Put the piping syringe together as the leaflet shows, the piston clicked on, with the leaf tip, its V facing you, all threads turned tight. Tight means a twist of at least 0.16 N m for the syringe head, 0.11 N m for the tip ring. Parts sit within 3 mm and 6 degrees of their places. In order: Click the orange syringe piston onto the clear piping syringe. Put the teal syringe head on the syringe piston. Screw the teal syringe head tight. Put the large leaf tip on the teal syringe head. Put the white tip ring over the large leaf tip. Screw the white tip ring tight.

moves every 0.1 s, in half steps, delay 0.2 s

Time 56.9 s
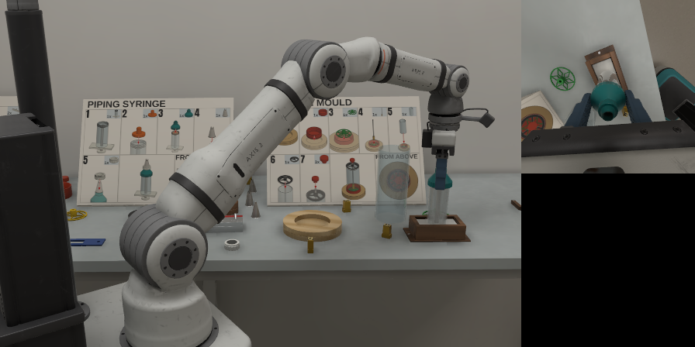C518 R601603557500600500460500408051e524532507

R500500500501616502500
R500500500500616500500
R500500500500616500500
R500500500502616499500
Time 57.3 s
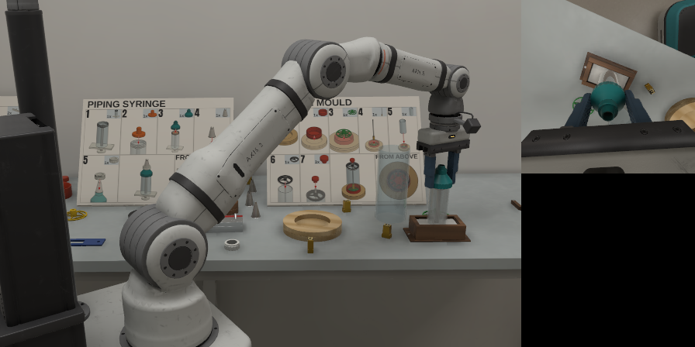C518 R601604557500600500405500469051e525532507

R500500500502616499500
R498500501500616500500
R498500501500616500500
R500500500500616500500
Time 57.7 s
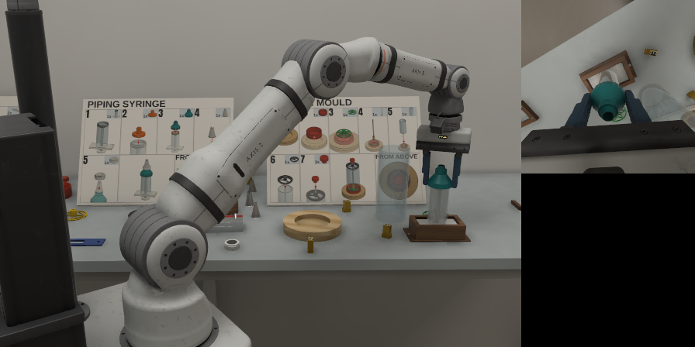C518 R601604557500600500413500549051e524532507

R500500500502616499500
R500502500503616501500
R498500501503616501500
R498500501500616500500
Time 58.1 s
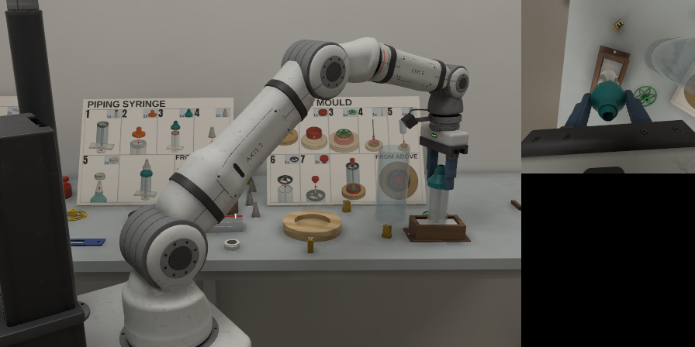C518 R601604557500600499478501598051e524532507

R498500501500614500500
R500500500502614499500
R500502500502616499500
R500502500502616499500
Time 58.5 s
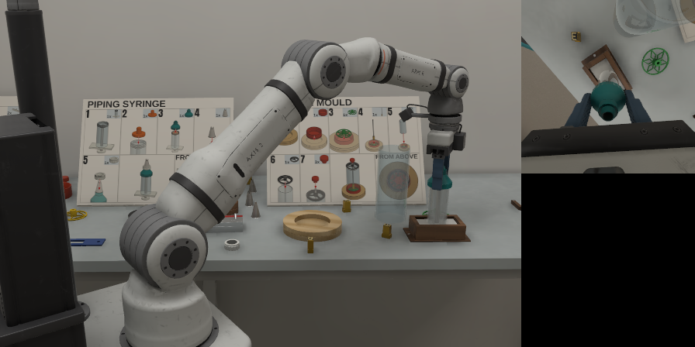C518 R601604557500600499558501582051e525532507

R500500500502616499500
R500500500502616499500
R501502502500616500500
R501502502500616500500
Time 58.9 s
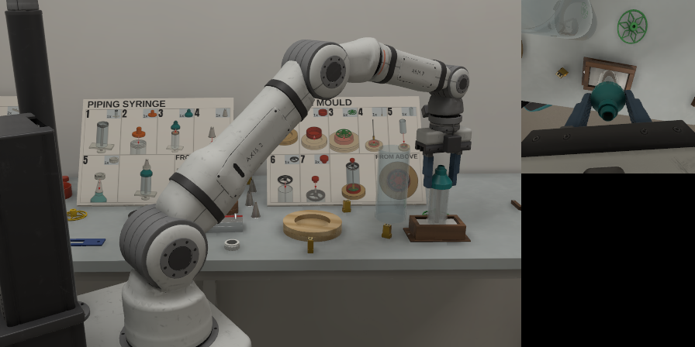C518 R601604557500600500599500512051e525532507

R500500500502608499500
R500500500502570499500
R500500500500528500500
hold
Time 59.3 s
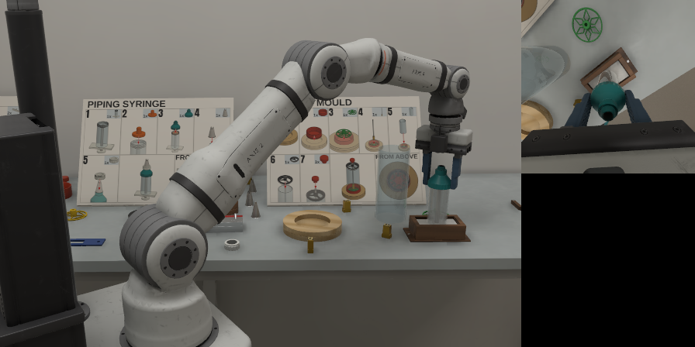C518 R601604557500600500577500436051e525532507

hold
R500500500500500500510
hold
hold
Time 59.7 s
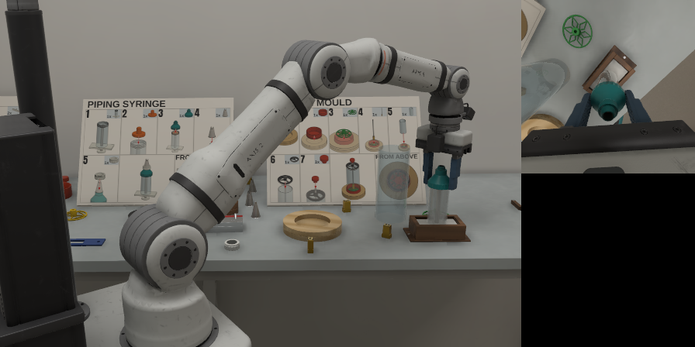C518 R601604557500600500568500427051e525532507

hold
R498500501500492500500
R498500501500456500500
R500500500500418500500
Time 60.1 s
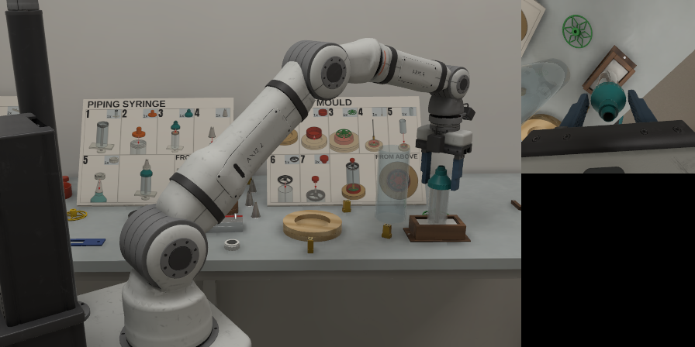C518 R601604557500600500569500427061e525532507

R499498498500398500500
R499498498500394500500
R500498500500394500500
R500500500500394500500
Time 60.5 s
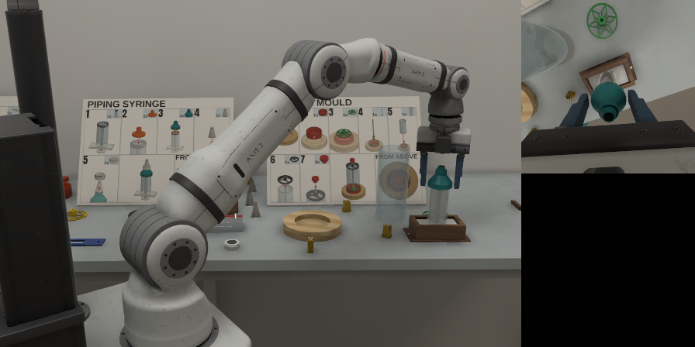C518 R601604557500600500597500477061e525532507

R500500500500392500500
R500500500500392500500
R500500500500394500500
R500500500500394500500
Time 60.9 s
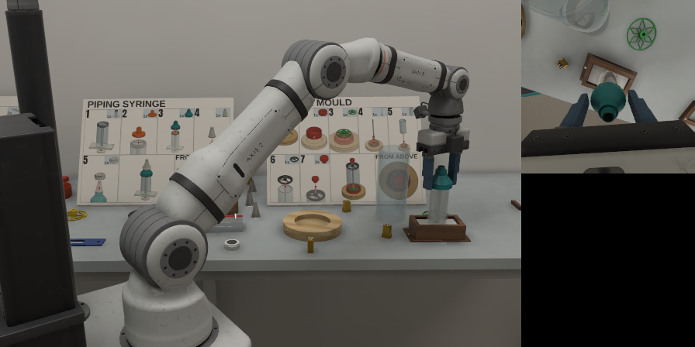C518 R601604557500600500586500552061e525532507

R499498498500392500500
R499498498500392500500
R500500500499394498500
R500500500499394498500
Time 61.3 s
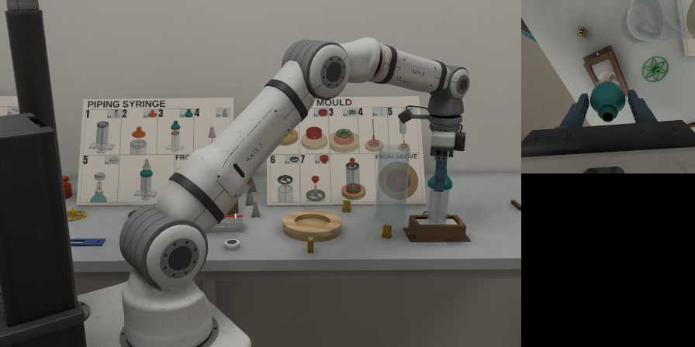C518 R601604557500600500525500597061e525532507

R498498501498394501500
R500498500498400501500
R500500500500436500500
R500500500500474500500
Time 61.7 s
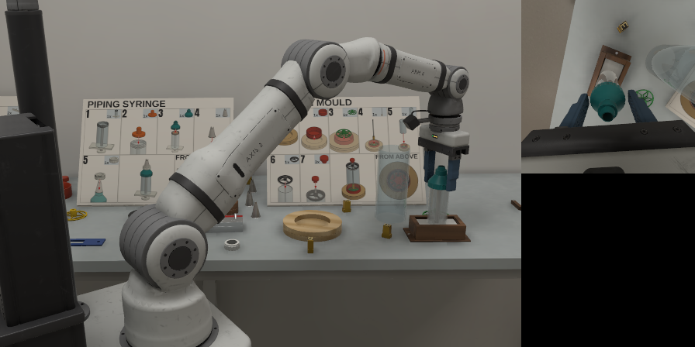C518 R601604557500600500452500587061e525532507

hold
R500500500500500500486
hold
hold
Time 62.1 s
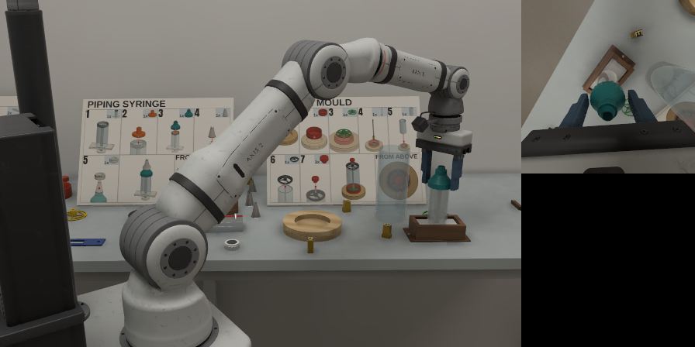C518 R601604557500600500435500576061e525532507

hold
R500500500500508500500
R500500500500542500500
R498500501500578500500
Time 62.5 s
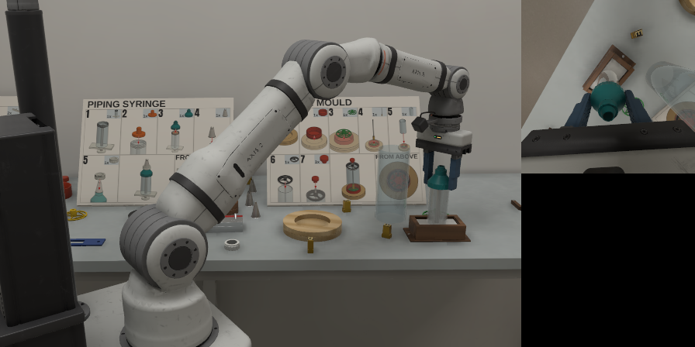C518 R601604557500600500436500576051e525532507

R498500501500598500500
R498500501500602500500
R500500500502604499500
R500500500502604499500
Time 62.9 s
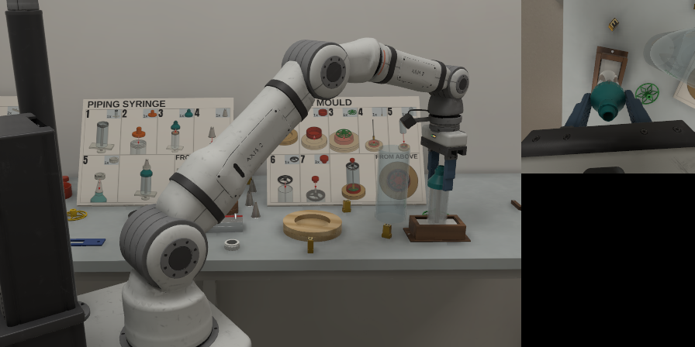C518 R601604557500600500486500599051e525532507

R500500500503602501500
R500500500501602502500
R498500501500602500500
R498500501502604499500
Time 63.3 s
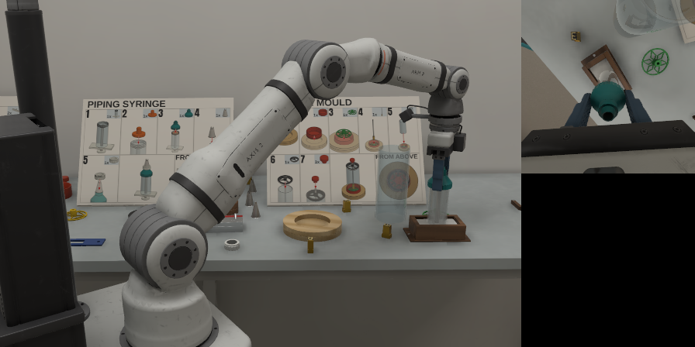C518 R601604557500600500556500583051e525532507

R498500501502604499500
R500502500502600499500
R500502500500586500500
R500500500500572500500
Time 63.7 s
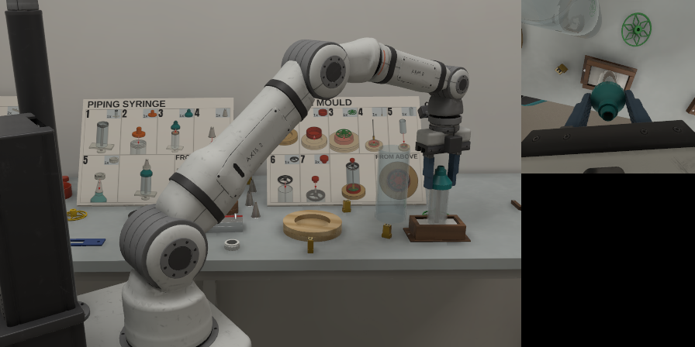C518 R601604557500600500597500523051e525532507

R500500500500566500500
R498500501500560500500
R500500500500538500500
R500500500500516500500
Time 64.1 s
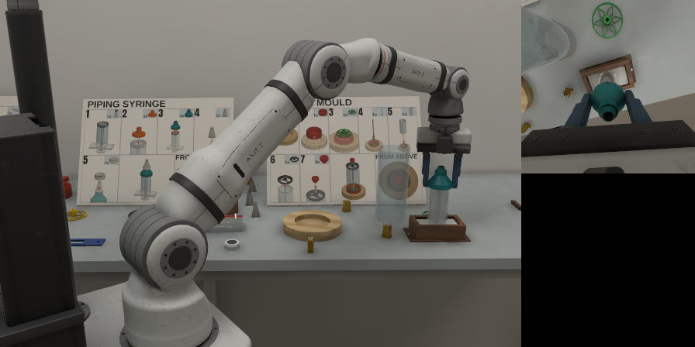C518 R601604557500600500596500472052e525532507

hold
hold
R499500498500502500510
hold
hold
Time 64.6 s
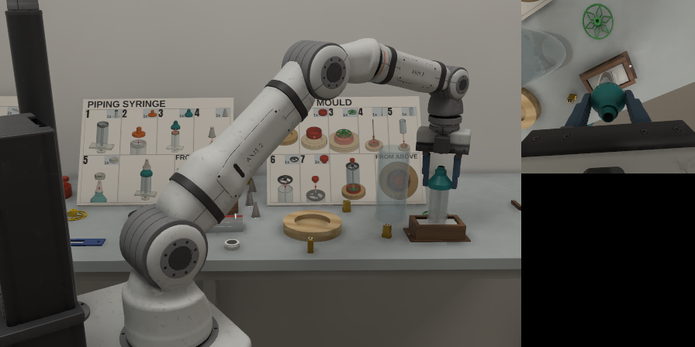C518 R601604557500600500592500461051e525532507

hold
hold
hold
R500496500
R500476500
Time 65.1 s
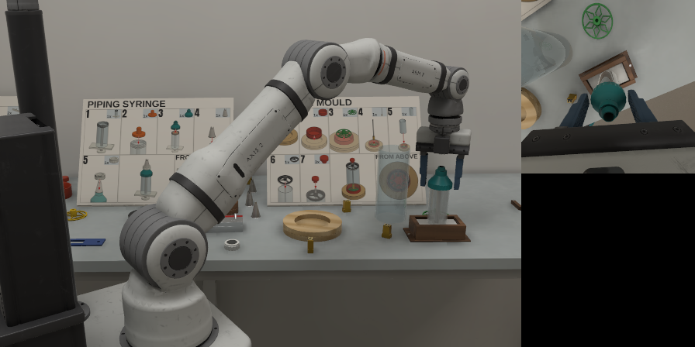C518 R601605557500600500592500460061e525532507

R498452501
R494430501502494499500
R486420502502488499497
R466428507501476497500
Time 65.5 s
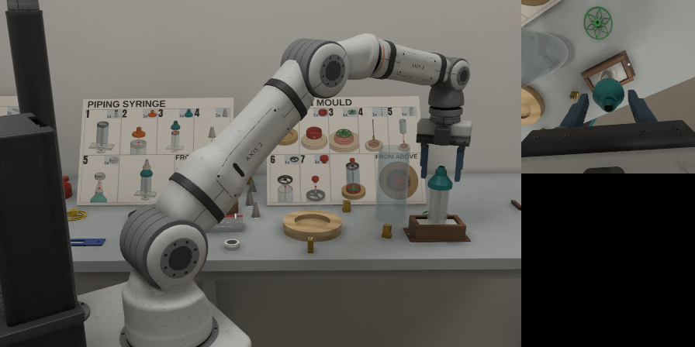C518 R601598557500600500592500461061e524531507

R447444513502468495500
R434462519505464491497
R431476522509464490495
R430488525508464488500
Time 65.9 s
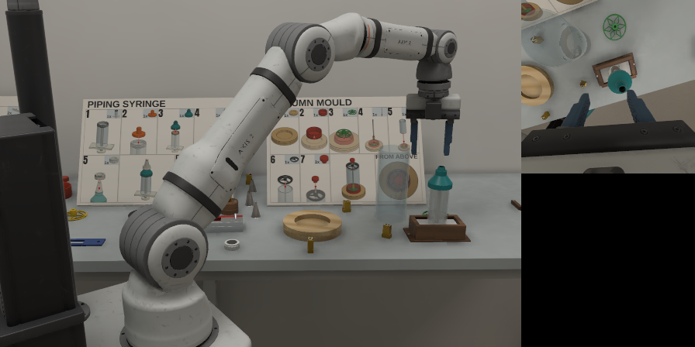C518 R593585559503600502598497478055e518524505

R429496527510464487500
R429498527509464485500
R431500527509466485495
R430500529507466486500
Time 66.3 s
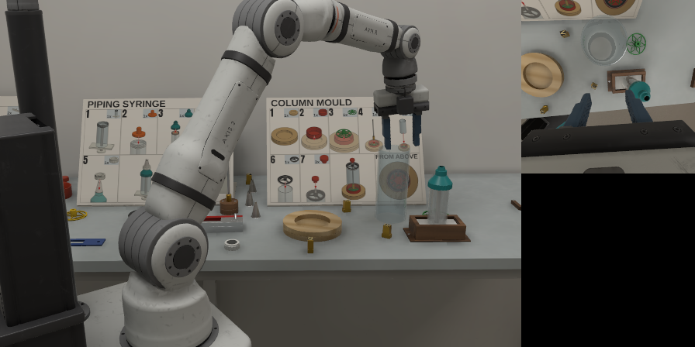C518 R579583565511599510599489504053e504513501

R426502531508464488500
R424502532506464489500
R422502532502464490495
R421504535499462494500
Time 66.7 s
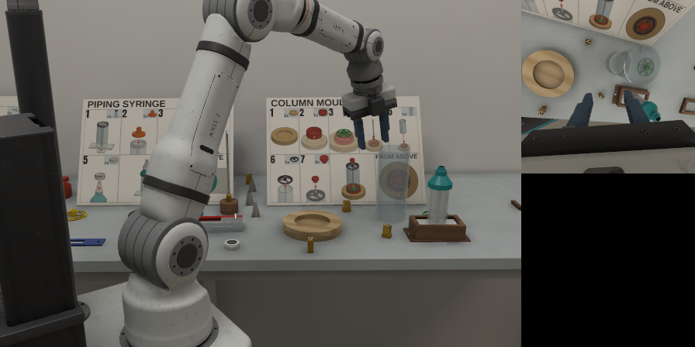C518 R564583571518597518593478528048e492506496

R422506537498460495500
R422506537496462495500
R421506540497462497495
R425508542497462497500
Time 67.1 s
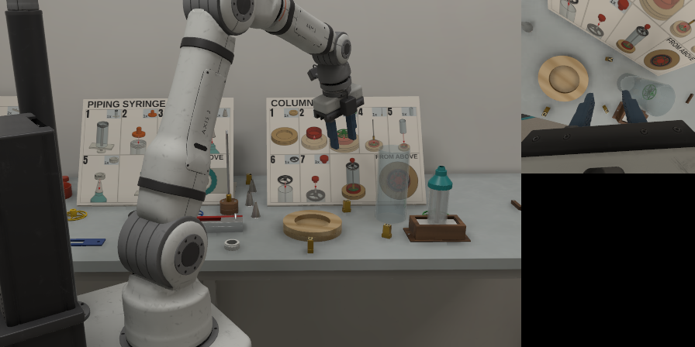C518 R548584579517596523581473552043e484503495

R426510544498462495500
R426512546498462495500
R426512546498462495495
R429512547496462495500
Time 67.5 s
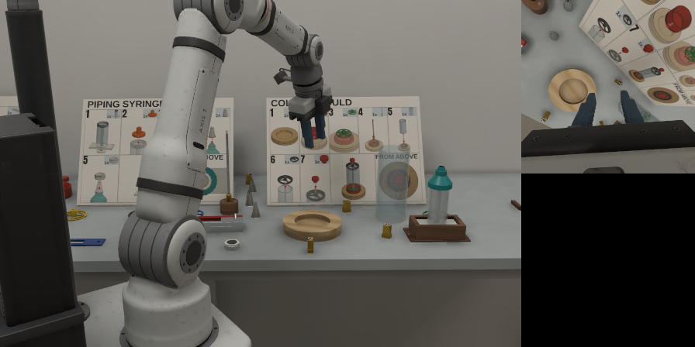C518 R532586588515596524562472573038e480503497

R427512548498462495500
R428514550498460496500
R432516550498460496500
R439522554498462495500
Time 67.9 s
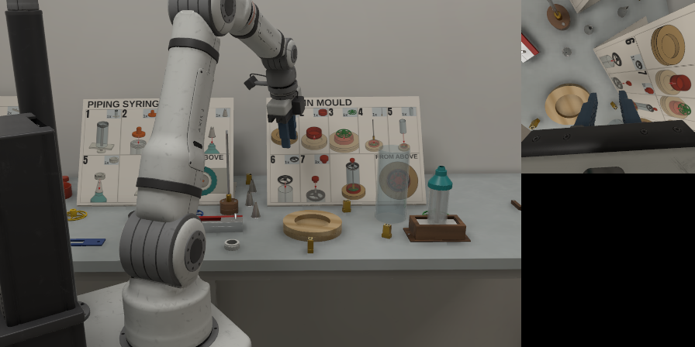C518 R517589599511596526539472588033e477504502

R441528555499464494500
R448536556499464494500
R457540556499464494500
R463544558499464492500
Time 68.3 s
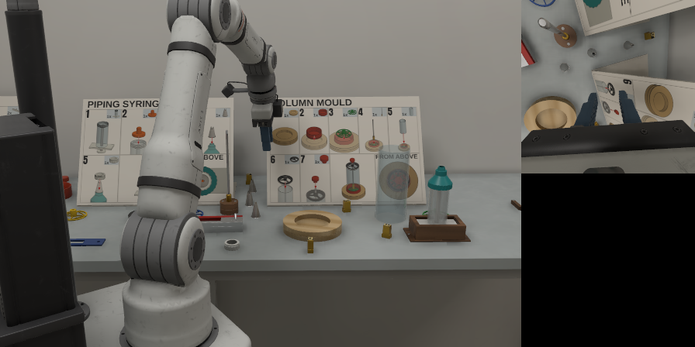C518 R505594610508596527512472595033e474507509

R469546558499466492500
R476540548500478496500
R483530536500492500500
R490516517
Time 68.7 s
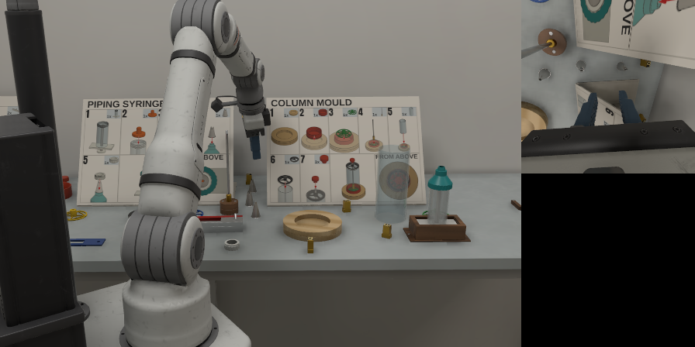C518 R498603622507596527487474596033e474514520

R496504506
hold
hold
R494516511500508504500
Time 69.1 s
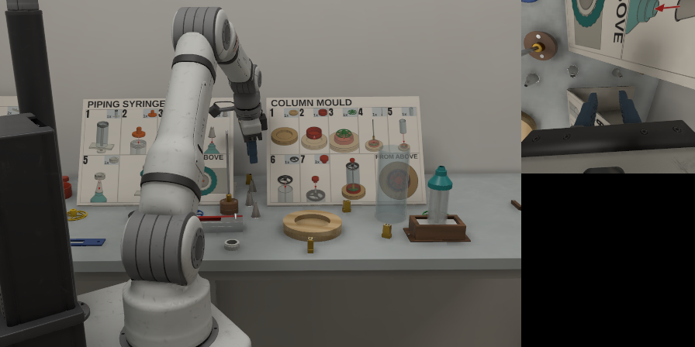C518 R496606626506596527486474595033e473517525

R488530523498514510500
R484540529496516511500
R486540528497516508500
R488538527497512508500
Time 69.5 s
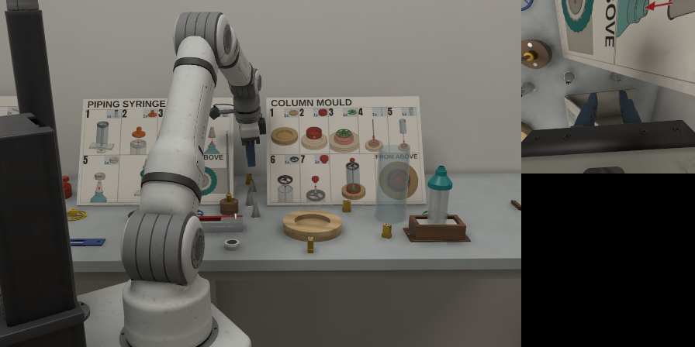C518 R495610629503597526493475596033e474520528

R490536526496506506500
R493534523497500503500
R496530520497492499500
R500526515498486496500
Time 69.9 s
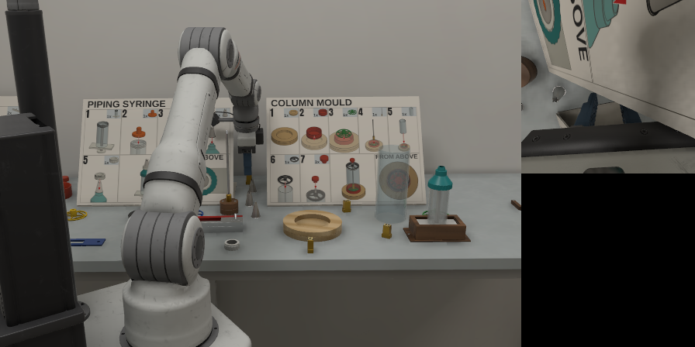C518 R492618635501597523501477597033e474527535

R503524512498482495500
R504520509499480492500
R506516508499478492500
R507516506499476492500
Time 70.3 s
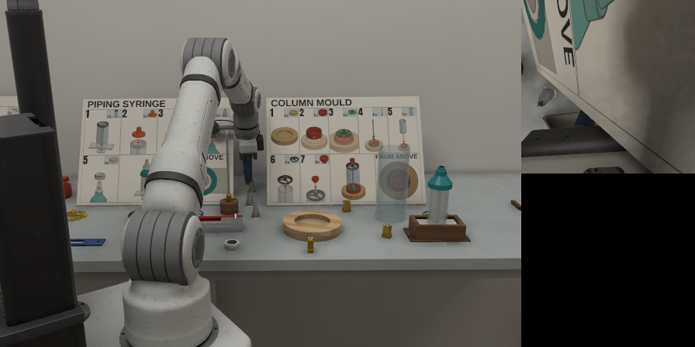C518 R492623638501598521490479597033e475532540

R509514505499476492500
R508514503500478489500
R507512501500482489500
R504508500499488494500
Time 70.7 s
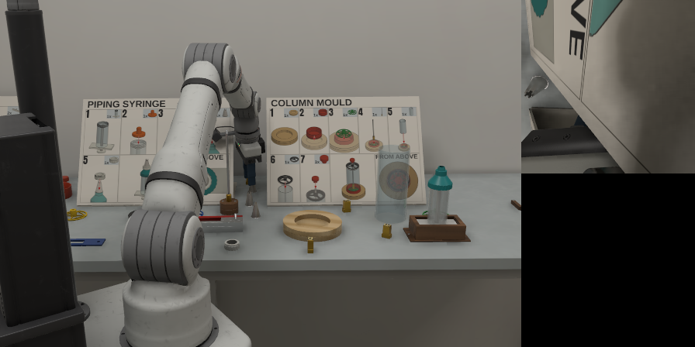C518 R494627639503598520473481594033e475535542

hold
hold
R500500500500500500476
hold
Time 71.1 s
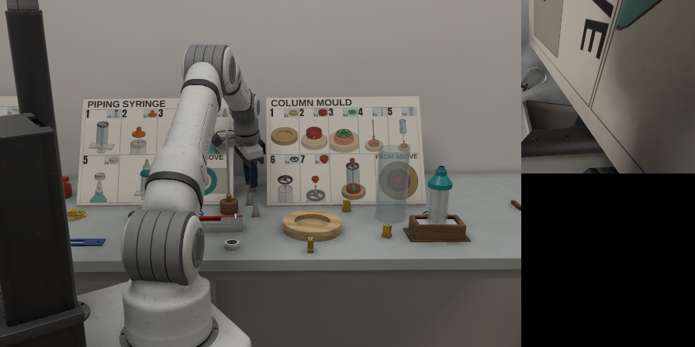C518 R495628639506598520465483592033e475536543

hold
hold
hold
hold
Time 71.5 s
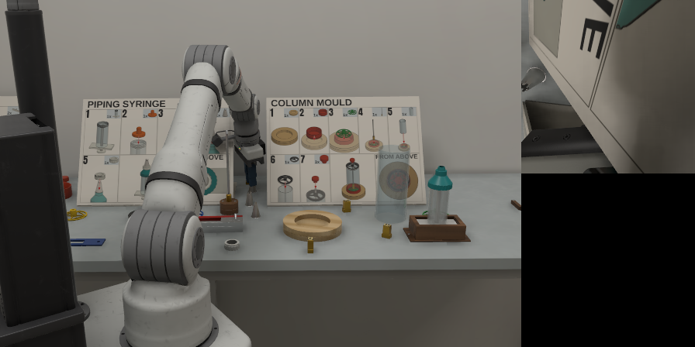C518 R495628639506598520465483592013e475536543

R500500500500502500500
R497496499500510504497
R493490499501516508497
R492486497502520510497
R491484495502522510505
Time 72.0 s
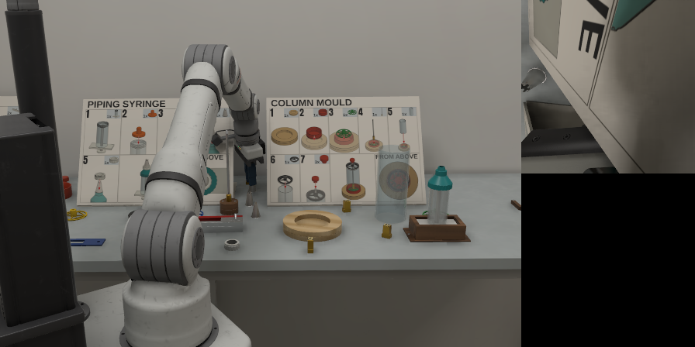C518 R495628639505598520468482593012e475536543

R492484493501522508500
R494482492501522508500
R494478492501522508500
R497476488501522508500
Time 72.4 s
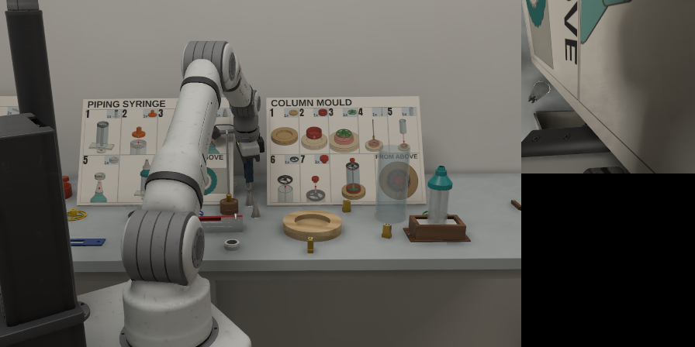C518 R493625638502598521483479596012e475534541

R500472485502516505500
R502468479503510501500
R505464476504502498500
R508462474505496496500
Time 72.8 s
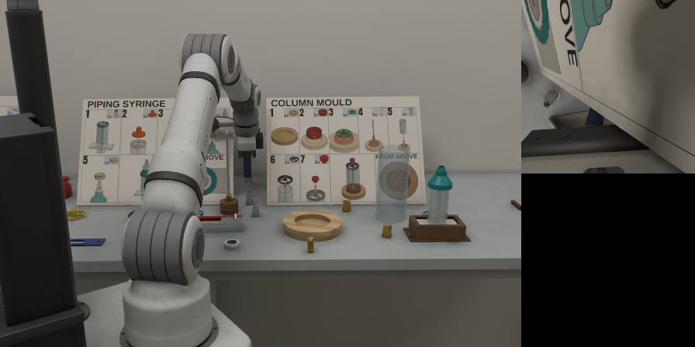C518 R492620636500597523499477597012e475530538

R512460473503490492500
R513460470502486490500
R514462472502484490500
R514468476503486492500
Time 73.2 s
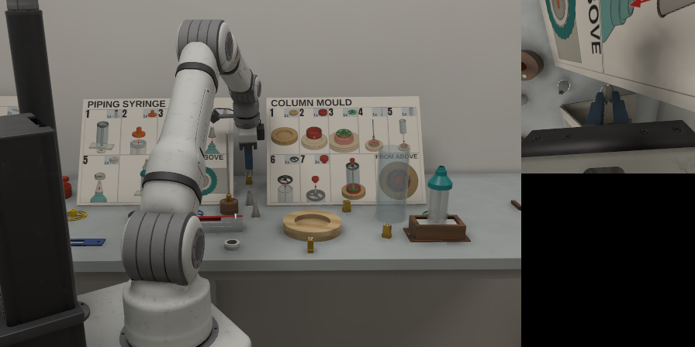C518 R494612631503597525496475597012e474523531

R507482486502492495500
R502494495
hold
hold
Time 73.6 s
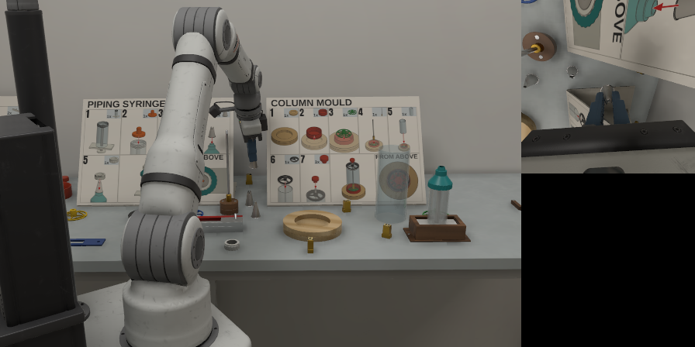C518 R496606626506596528486473595012e473517525

R508484483
R518466466499502498500
R528450446498514501500
R533446437495526504500
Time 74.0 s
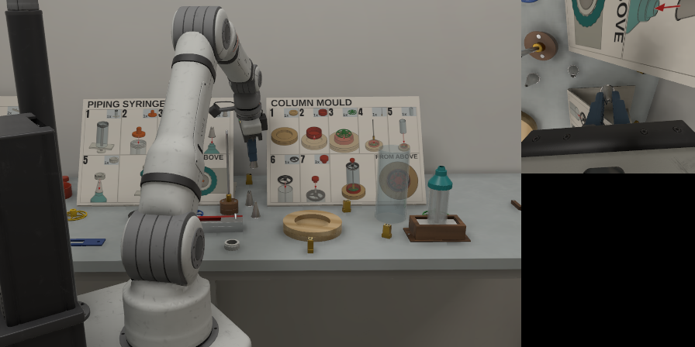C518 R496605625506596527486474595012e473516524

R540446434494536505500
R549448432492538506500
R558456433492540506500
R565464436494540505500
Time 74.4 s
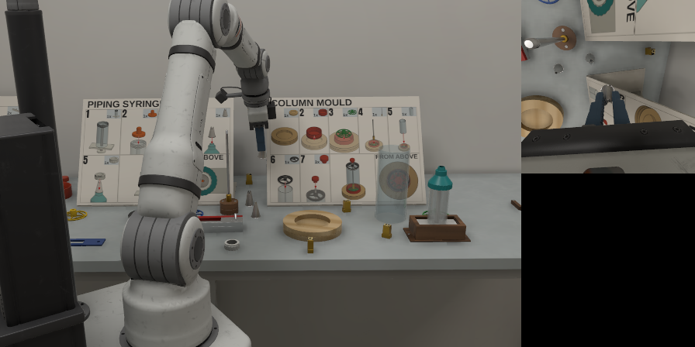C518 R503594612508597524502475597012e474509513

R572472440493540503500
R573476443493540503500
R576478444495540502500
R577480442495540502500
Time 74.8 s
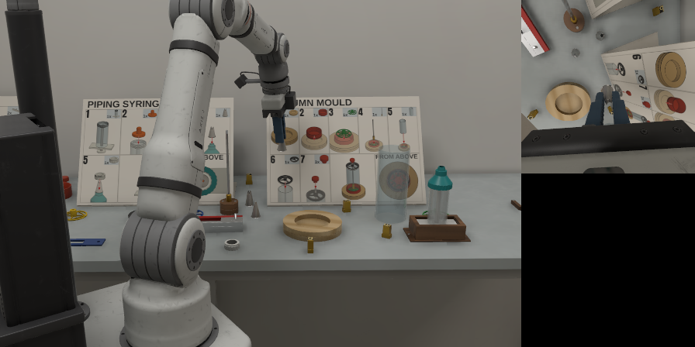C518 R516587598510598517531481593012e477506505

R578480443492540501500
R579482447492540501500
R581484451495540502500
R581486451495540502500
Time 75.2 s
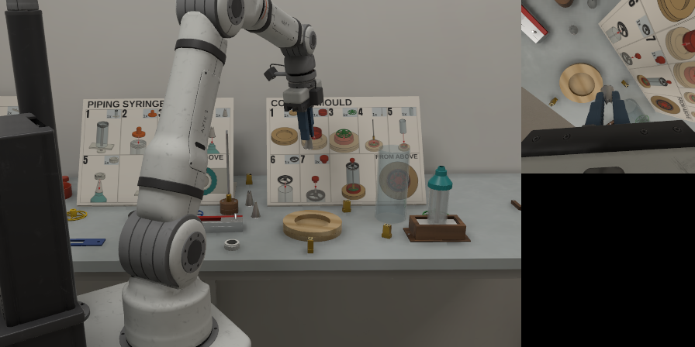C518 R531582586512599509557486581012e481505502

R583488454494540501500
R587490459494540501500
R588492463494540501500
R589494464495540502500
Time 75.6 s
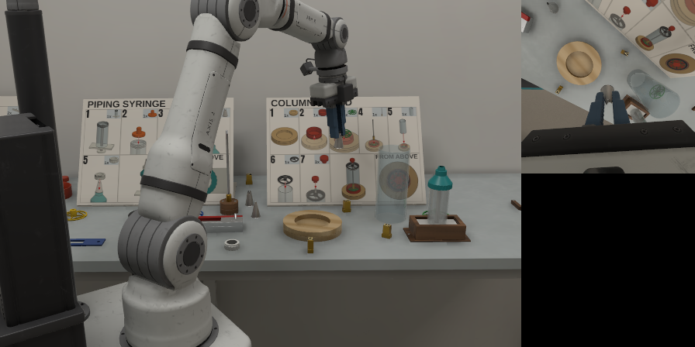C518 R548579576511599502578490562012e487506501

R589496469494540501500
R590498471494540501500
R592500474494540501500
R592502476494540501500
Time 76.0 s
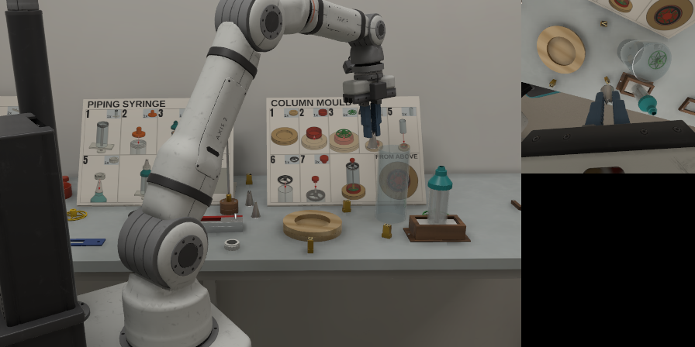C518 R567578568509599495593493537012e498512504

R593502478494540501500
R591504477496538500500
R582510478495536498500
R571518482495532498500
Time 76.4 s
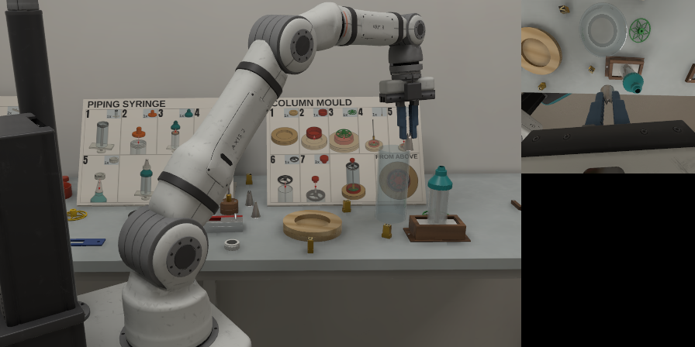C518 R586578563505599488600496509012e512523509

R548528490496520500500
R526536495
R508524499
hold
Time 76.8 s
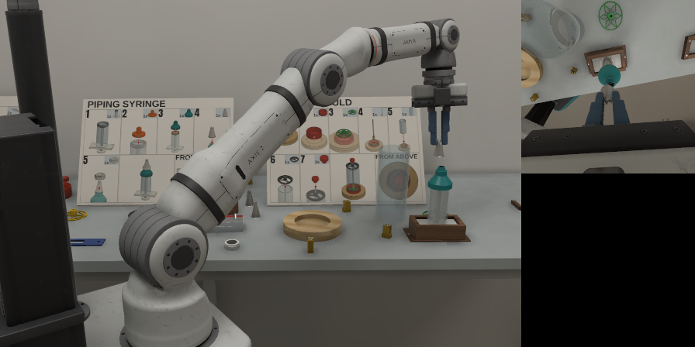C518 R600581559502599483599495487012e525537513

hold
hold
hold
hold
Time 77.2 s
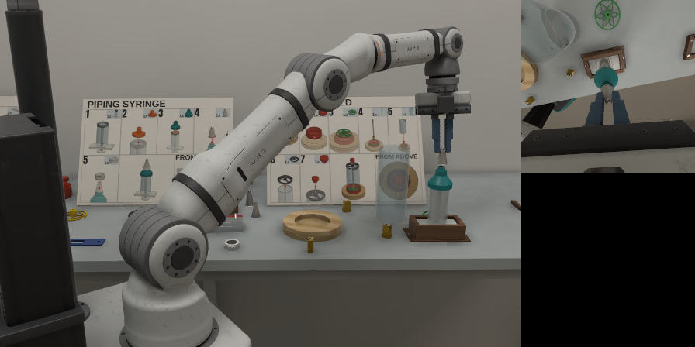C518 R601584558502599483599495487012e526538513

R499504498499508498500
R498508496499514498500
R498512496499510498500
R499514498
R500514500
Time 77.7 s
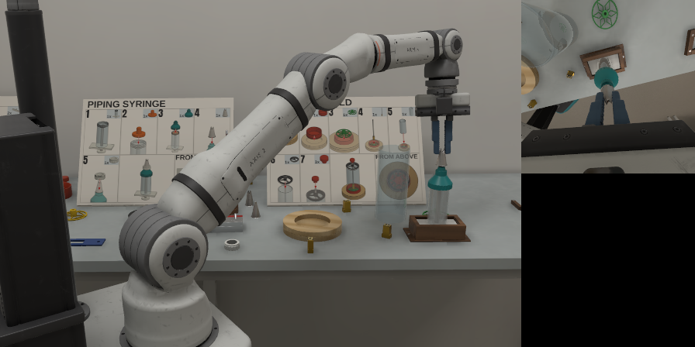C518 R601586558502598483598494481012e526538513

R500512500
hold
R500502500
R500502500
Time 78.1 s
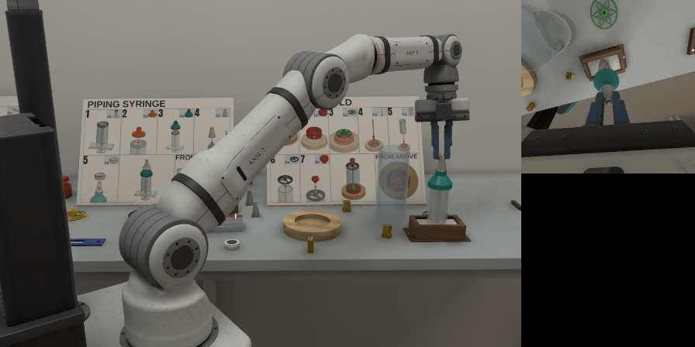C518 R601588558503598482598494480012e525537513

hold
hold
hold
R500502500500500500518
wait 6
R500500500
hold
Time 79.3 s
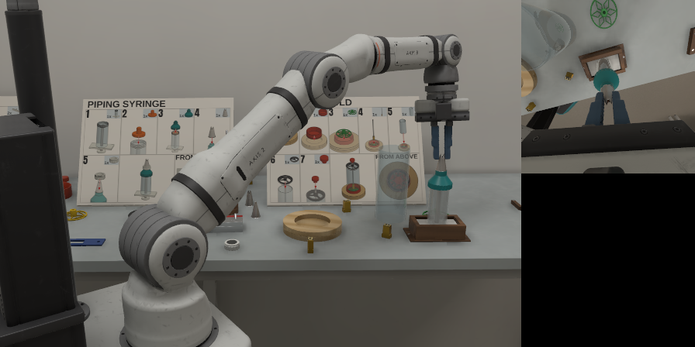C518 R601588558503598482598494480016e525537513

hold
R500498500502500499500
R500498496511496500500
R500496489522494501500
